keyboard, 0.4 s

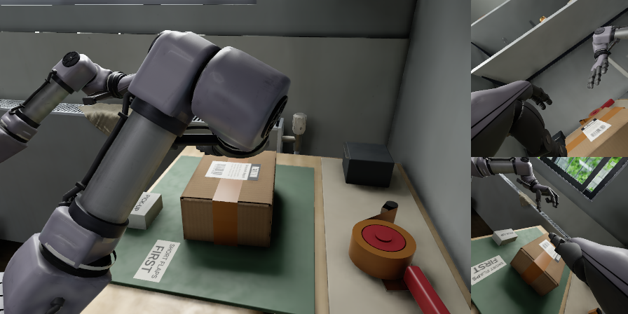R -13 260 425, 0 99 15, -5 -15 99, 28, tips 55 104 75, 30 140 101, 5 153 102, -20 145 97, -44 122 85. L -157 222 739, 75 60 -26, -57 80 20, 77, tips 15 -1 125, 25 -93 125, 5 -93 125, -11 -40 66, -27 -38 59. Base. Camera 1182, 0 44 90, 100 0 0

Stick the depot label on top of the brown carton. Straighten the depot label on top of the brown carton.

R> a1 r4 s13 L> z19 thumb 1 9 -1 index 1 -8 0 middle 0 -9 0
